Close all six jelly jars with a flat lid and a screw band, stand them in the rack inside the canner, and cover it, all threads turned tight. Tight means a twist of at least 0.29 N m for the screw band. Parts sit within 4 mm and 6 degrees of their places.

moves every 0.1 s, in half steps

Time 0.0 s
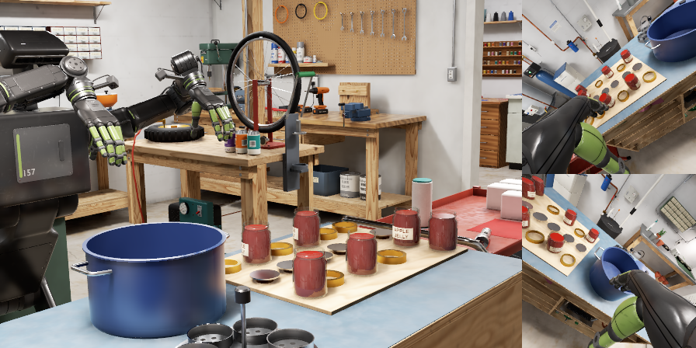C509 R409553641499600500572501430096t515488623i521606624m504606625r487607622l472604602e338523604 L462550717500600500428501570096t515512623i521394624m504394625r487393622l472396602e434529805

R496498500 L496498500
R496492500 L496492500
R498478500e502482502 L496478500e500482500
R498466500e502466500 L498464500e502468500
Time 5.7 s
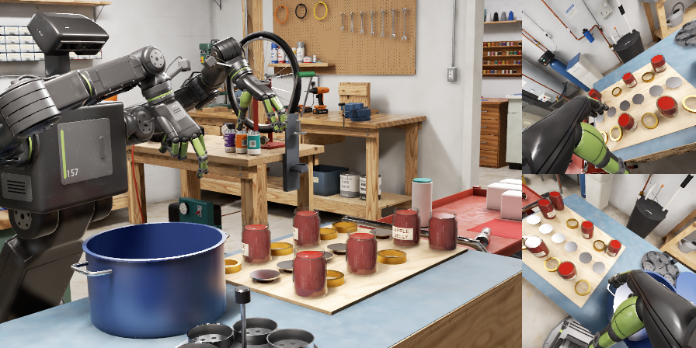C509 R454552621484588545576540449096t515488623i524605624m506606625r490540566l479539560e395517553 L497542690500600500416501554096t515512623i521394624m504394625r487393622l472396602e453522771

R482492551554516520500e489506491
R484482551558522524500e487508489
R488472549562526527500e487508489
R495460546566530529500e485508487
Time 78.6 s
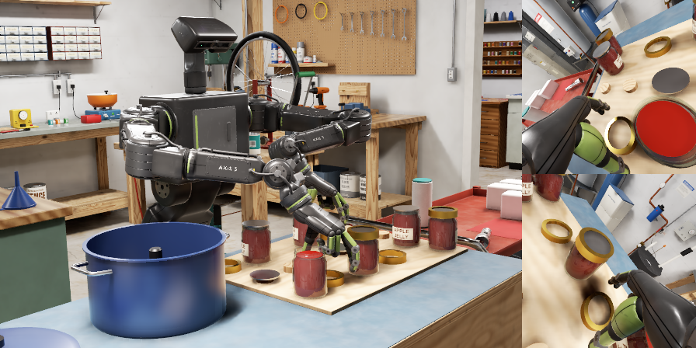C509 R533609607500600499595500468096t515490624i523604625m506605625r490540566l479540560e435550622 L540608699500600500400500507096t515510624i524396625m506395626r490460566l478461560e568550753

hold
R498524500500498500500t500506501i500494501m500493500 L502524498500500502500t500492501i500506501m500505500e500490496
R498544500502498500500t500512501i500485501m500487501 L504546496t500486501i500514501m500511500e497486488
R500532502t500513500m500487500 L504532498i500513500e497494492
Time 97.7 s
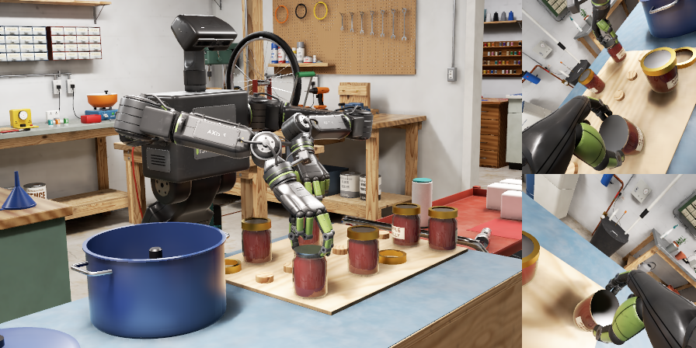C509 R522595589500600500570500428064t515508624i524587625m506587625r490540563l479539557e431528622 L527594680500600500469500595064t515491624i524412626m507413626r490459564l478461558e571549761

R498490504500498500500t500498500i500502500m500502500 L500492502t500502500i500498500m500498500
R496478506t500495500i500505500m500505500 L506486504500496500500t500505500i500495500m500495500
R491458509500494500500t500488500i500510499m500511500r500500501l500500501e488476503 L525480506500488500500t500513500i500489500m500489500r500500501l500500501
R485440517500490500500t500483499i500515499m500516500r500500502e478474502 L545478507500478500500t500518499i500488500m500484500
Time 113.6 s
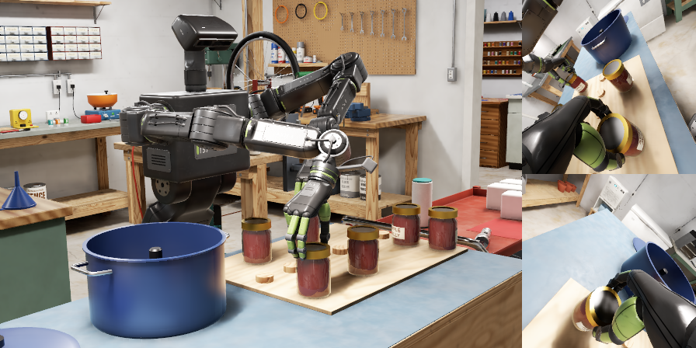C509 R523596589500600500433500425065t516507625i524587626m506586625r490542556l478542551e470537639 L527595680500600499537501593065t514494624i523413625m507414625r490458556l478458551e565509762

R496496500t500503500i500498500m500499500 Lt500497500i500502500m500501500
R496490502t500499500i500501500m500501500r500499500 L498490502t500501500i500499500m500499500e507516508
R496478502t500497500i500503500m500503500r500499500 L496480502t500503500i500497500m500497500e507512512
R496458502t500495500i500505500m500505500 L496460502500500500500t500505500i500495500m500495500
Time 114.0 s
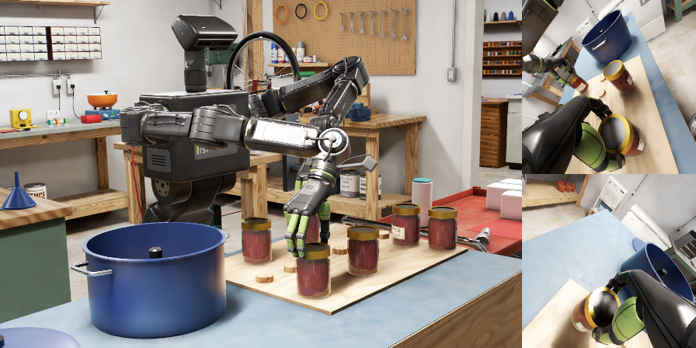C509 R523594589500600500433500426068t515505625i524588626m506587625r490542556l478542551e469536639 L527593680500600499537501593068t514496624i524412625m507413625r490458556l478458551e566512765

R496442504t500491500i500508500m500510500r500500503l500499503 L496446502t500510500i500490500m500490500r500502503l500501501
R496442504t500493500m500508500r500499504 L496444502t501507500i500492500m500492500r500502506l501502505
R496450502r500499507l501497504 L498448502i500496500r500502506l500501504
R496466502l501499505 L498464500r500500503l500501503
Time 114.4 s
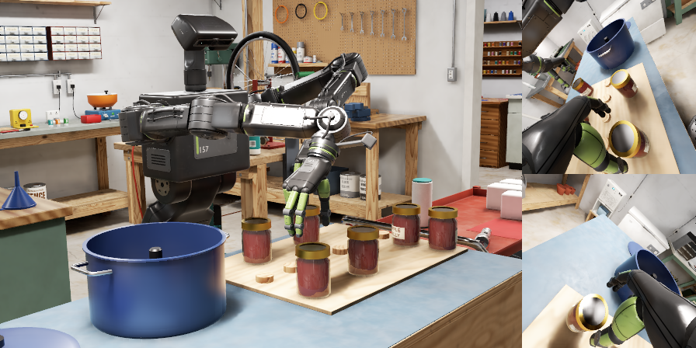C509 R523582589500600500433500425085t515497625i524596626m506597625r490541560l478540554e469530639 L527581681500600499537501593086t515504624i524403625m507404625r490460561l478460554e566509769

R498482502r500500504 L498482500r500500502l501502503
Rr500500502 Lr500500502l501502503
Rr500500502l500500502
R496498502r500500502 L498498500r500500502
Lr500500502l500499501
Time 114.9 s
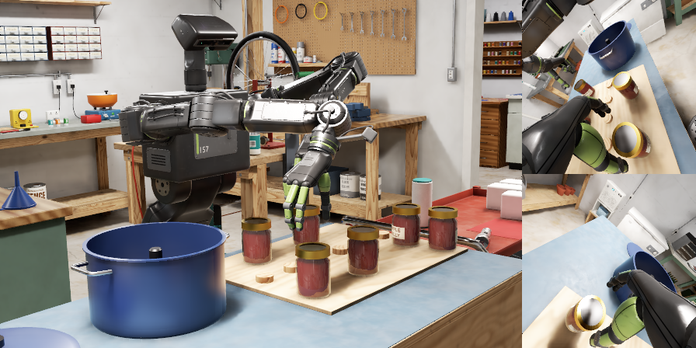C509 R523580589500600500433500425085t515496625i524596626m506597625r490540566l479539559e469529640 L527579680500600499537501593085t515504624i524403625m507403625r490460564l479462558e566508769

Lr500500502
Ll500499501
Ll500500501
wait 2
B500496500
B500485500
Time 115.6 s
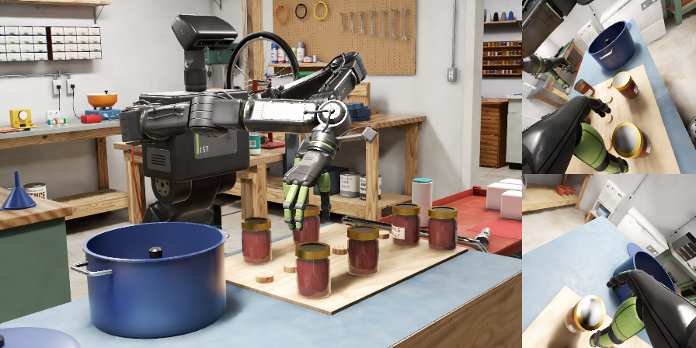C509 R523580589500600500433500425085t515496625i524596626m506597625r490541566l479539560e469529639 L527579680500600499537501593085t515504624i524403625m507403625r490460566l478461559e565508769

L494500498 B499470501
B499459501
B499454500
B499456500
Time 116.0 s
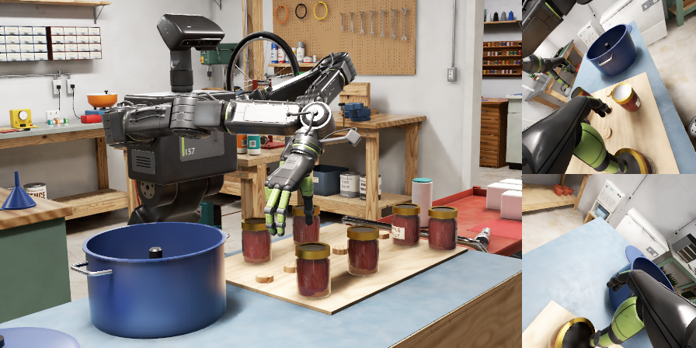C509 R511580577500600500433500425085t515496625i524596626m506597625r490541566l479539560e457529627 L515579668500600499537501593085t515504624i524403625m507403625r490460566l479461559e554508756

L502498506 B499464501
B500478501
hold
hold
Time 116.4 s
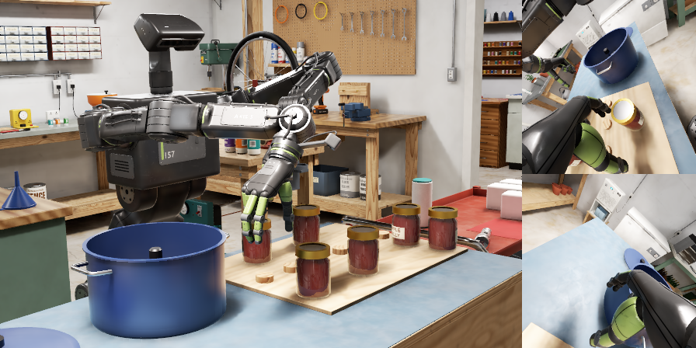C509 R503580569501600501434501425085t515496625i524596626m506597625r490541566l479539560e450529621 L507579660500600500537500593085t515504624i524403625m507403625r490460566l479461559e546509751

hold
hold
hold
hold
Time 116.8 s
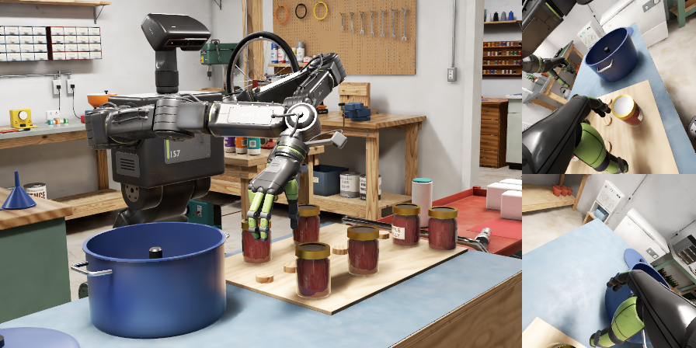C509 R505580571500600500434500425085t515496625i524596626m506597625r490541566l479539560e451529621 L509579662500600499537501593085t515504624i524403625m507403625r490460566l479461559e547508750

hold
hold
hold
hold
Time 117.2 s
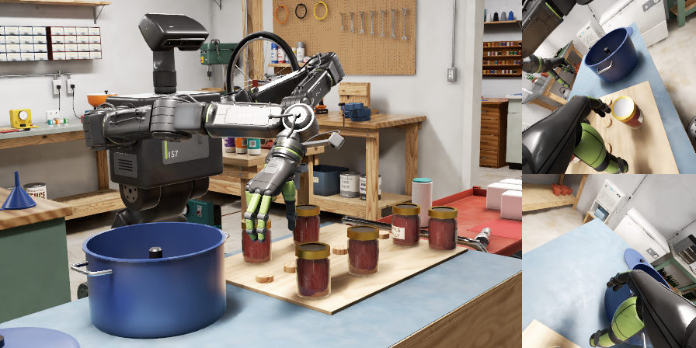C509 R505580570500600500434500425085t515496625i524596626m506597625r490541566l479539560e450529621 L508579661500600499537501593085t515504624i524403625m507403625r490460566l479461559e546508750

R496492504500498500500 L500492502t500507499i500495500m500492500
R496484506500494500500 L502484504502496504500
R497480516500480500500 L515476515505486514500
R503482534500464500500 L532476528508474525500i500497500
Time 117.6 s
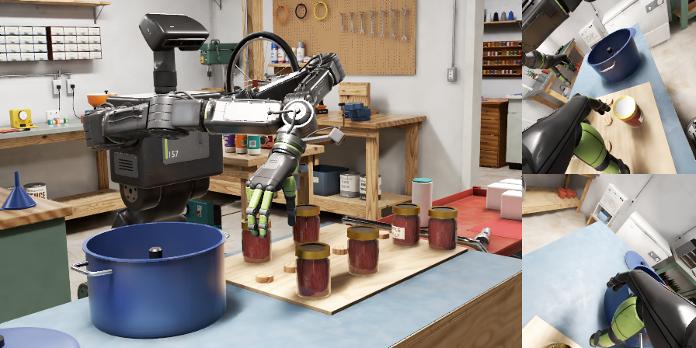C509 R505578572500600500439500420085t515496625i524596626m506597625r490541566l479539560e447527619 L510576663495600501532501595096t515510623i524398625m507396625r490460566l479461559e547509754

R506484552500444500500 L547490543509462539500
R509490564500430500500 L560506552508452550500e514552585
R512494575500416500500e432476469 L571530559503442562500e510574606
R512498583500404500500e432482473 L573556565497434570500e501594618
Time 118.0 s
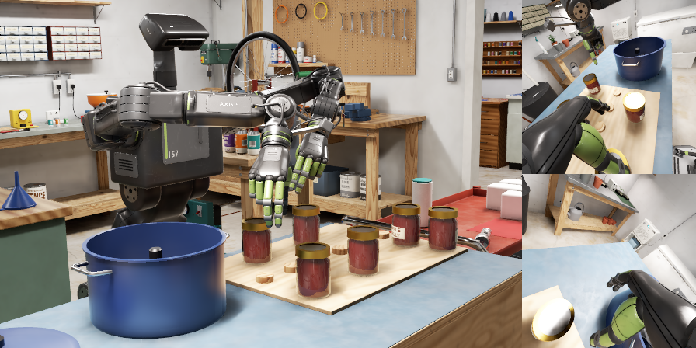C509 R507576585500600500487500401085t515496625i524596626m506597625r490541566l479539560e433521611 L521578673458591497496502600096t515511623i524396625m507395625r490460566l479461559e550521773

R512502585502402500500e438494475 L569570565489436567500e482598614
R512504577502410500500e453504481 L556568558482444557500
R509502568500422500500e459506485 L546560549483452547500
R503502546500444500500e473506490 L530538530488468529500
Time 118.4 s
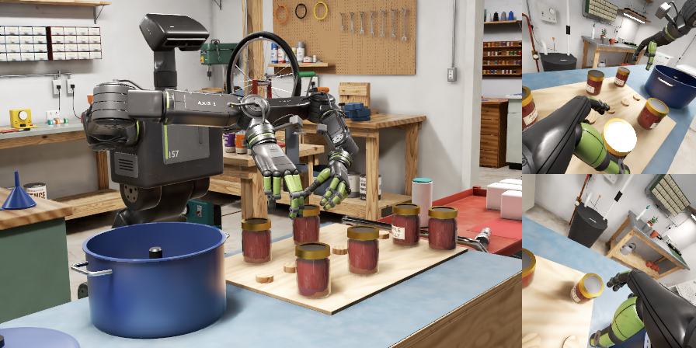C509 R510576602500600499553499415085t515496625i524596626m506597625r490541566l479539560e421520606 L534592685431562463453501588096t515511623i524396625m507395625r490460566l479461559e545540796

R502502530502462500500 L515520515491482515500
R502502524502470500500 L507514510493488511500
R502500524502472500500 L507512510495490510500
R502498526502470500500 L507510510495490508500
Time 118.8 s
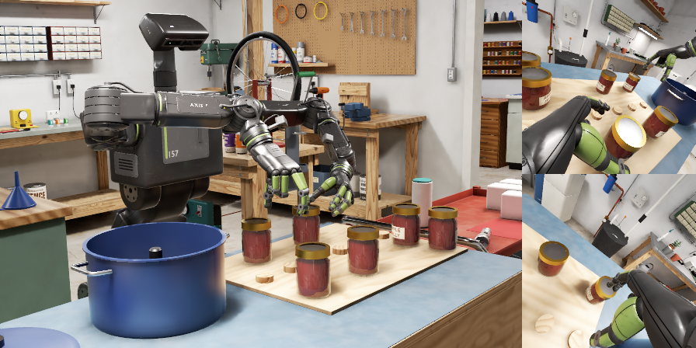C509 R511577608500600500573500431085t515496625i524596626m506597625r490541566l479539560e418522605 L537596688430552452443500582096t515511623i524396625m507395625r490460566l479461559e542544800

R502500526500470500500 L507512512493488509500
R503502536500458500500 L507512512495490508500
R507502562500430500500e488510495 L505510510495492508500
R510502579500406500500e496514496 L502506506494492506500
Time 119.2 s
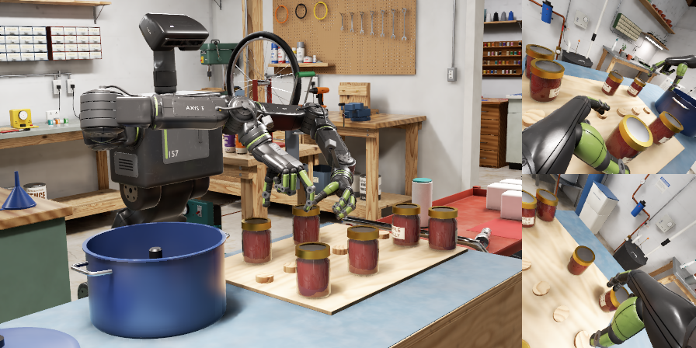C509 R512578618499600500593500463085t515496625i524596626m506597625r490541566l479539560e416524604 L539598690431545444437500578096t515511623i524396625m507395625r490460566l479461559e539550803

R512502585500400500500 L500504504
R512502585502400500500
R512504587502398500500
R512504587500396500500
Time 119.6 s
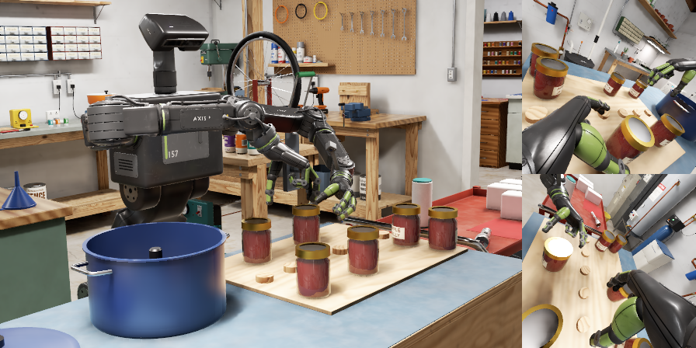C509 R515578637500600500593501538085t515496625i524596626m506597625r490541566l479539560e421530604 L540599690431544442435500576096t515511623i524396625m507395625r490460566l479461559e538551804

R513504589500394500500
R513502589500394500500e593532539
R512502587500398500500e604522554
R510502581500404500500e599516563
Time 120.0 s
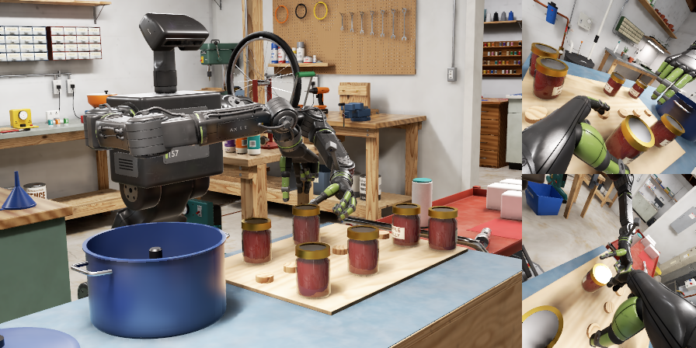C509 R519579657500600499537501593085t515496625i524596626m506597625r490541566l479539560e441538613 L540599690431544442436500576096t515511623i524396625m507395625r490460566l479461559e538551804

R507504564500422500500e585510562
R506500548500442500500e562504554 L496496500
R500500526500466500500
R497498512500484500500
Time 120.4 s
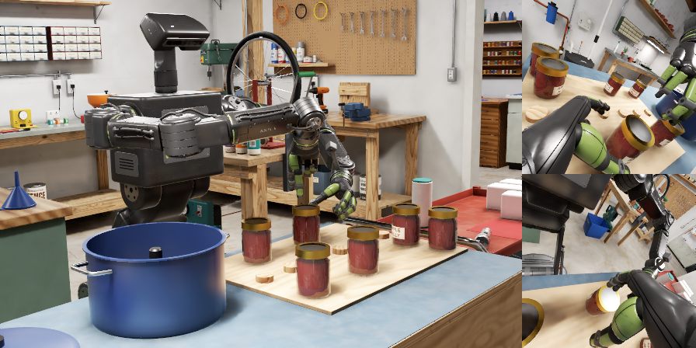C509 R520580668500600500492500600085t515496625i524596626m506597625r490541566l479539560e454539624 L540599691431543442436500576096t515511623i524396625m507395625r490460566l479461559e538551804

hold
hold
hold
hold
hold
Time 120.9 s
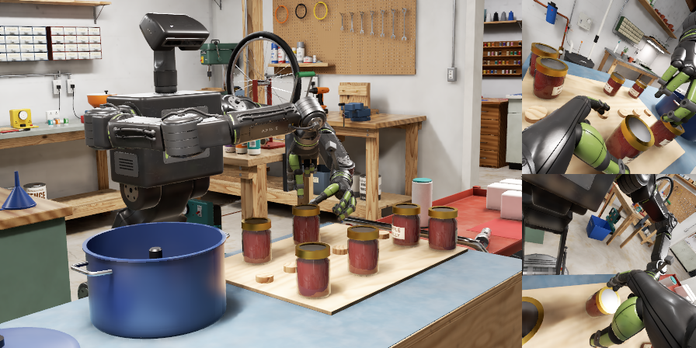C509 R520580668500600500490500600085t515496625i524596626m506597625r490541566l479539560e455539624 L540599690431543442436500576096t515511623i524396625m507395625r490460566l479461559e538551804

hold
hold
L496496498
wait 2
L494502498e500510500
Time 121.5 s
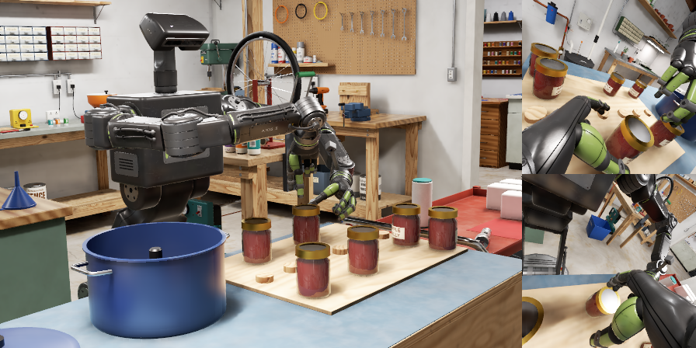C509 R520580668500600500490500600085t515496625i524596626m506597625r490541566l479539560e455539624 L540599690431544442436500576096t515511623i524396625m507395625r490460566l479461559e538551804

L488506495e500518498
L481512489502500500500
L475516484
L470520480
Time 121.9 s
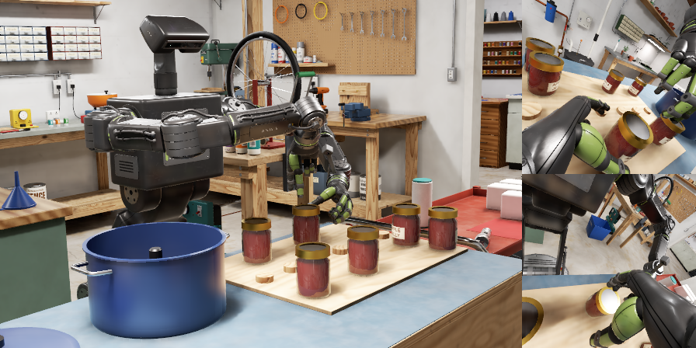C509 R520580668500600500490500600085t515496625i524596626m506597625r490541566l479539560e455540624 L536602688431544442436500577096t515511623i524396625m507395625r490460566l479461559e539555803

L468522480e501530488
L470518480e499532488
L473514482e501526486
L477510486e503516488
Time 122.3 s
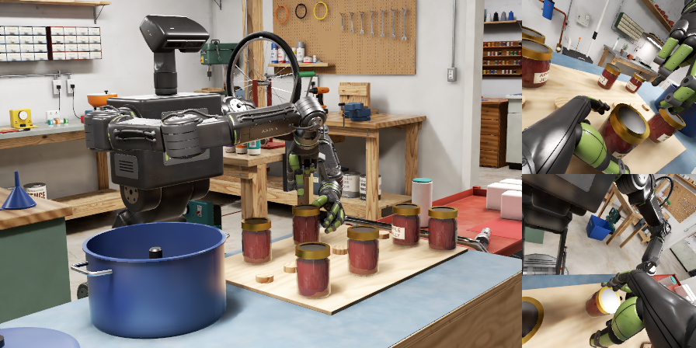C509 R520580668500600500490500600085t515496625i524596626m506597625r490541566l479539560e455540624 L530606684431544442436500577096t515511623i524396625m507395625r490460566l479461559e539560800

L483508487e503514488
L489502493e500512494
L494500496
hold
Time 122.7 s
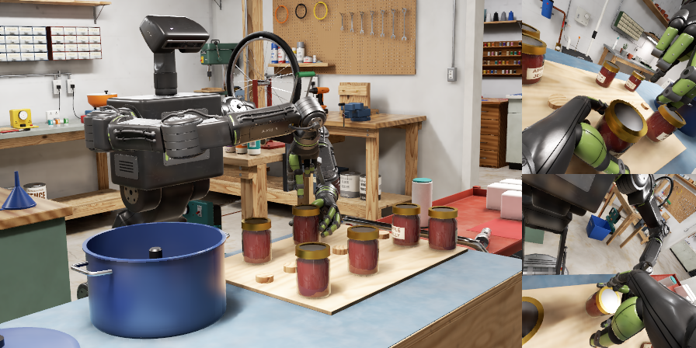C509 R520580668500600500490500600085t515496625i524596626m506597625r490541566l479539560e455540624 L528608682431544442436500576096t515511623i524396625m507395625r490460566l479461559e539563799

hold
hold
Lt500484501i500513500m500512500
hold
Lt500486501i500512500m500512500
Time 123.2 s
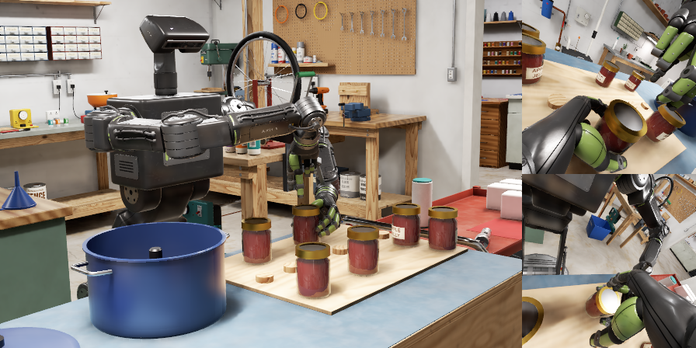C509 R520580668500600500490500600085t515496625i524596626m506597625r490541566l479539560e455540624 L528608682431544442436500577075t515497624i524409625m507406625r490460566l479461559e539563799

Lt500488500i500511500m500512500
Lt500499500i500511500m500512500
Lt500498500i500501500m500503500
L496498500t501482499i499506500m500504499r500500499l500499499
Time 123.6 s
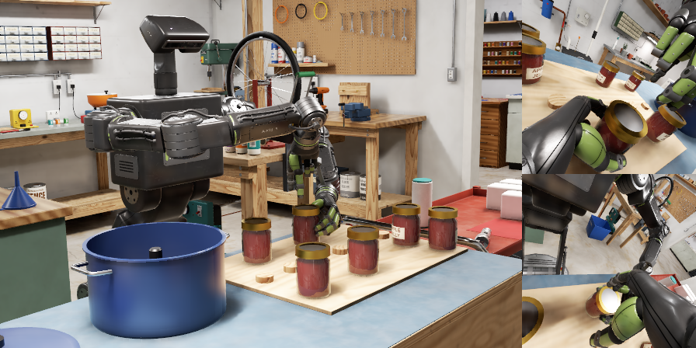C509 R520580668500600500490500600085t515496625i524596626m506597625r490541566l479539560e455540624 L528608682431544442436500576069t515497624i524413625m507413626r490460566l479461559e539563799

Lt502464495i499511500m499509498r500500497l501499498
L496492500t503454491i499519499m499516497l501499497
L498488496500504500500t503457491m499518497r500500497e502502496
L495484486500520500500t504458490i499523497m500521496r500500497l500500498e507512481
